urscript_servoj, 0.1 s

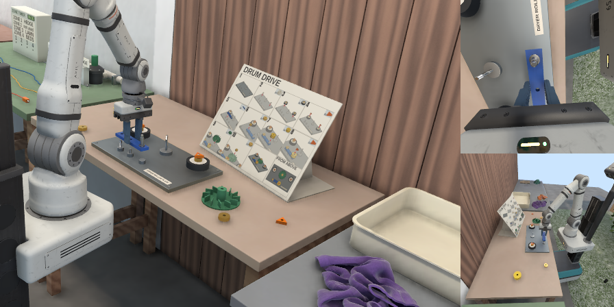R joints -12 6 134 -1 41 -65, 400 69 64, 0 -1 -100, -97 23 0, 28. Torso joints 393. Camera -731 -1004 706, 78 49 -39, 56 -82 11
servoj([-0.2030, 0.0999, 2.3322, -0.0102, 0.7102, -1.1298])
rq_move(190)
set_torso([0.393])

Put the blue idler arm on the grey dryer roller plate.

servoj([-0.1992, 0.0989, 2.3334, -0.0040, 0.7075, -1.1926])
rq_move(255)
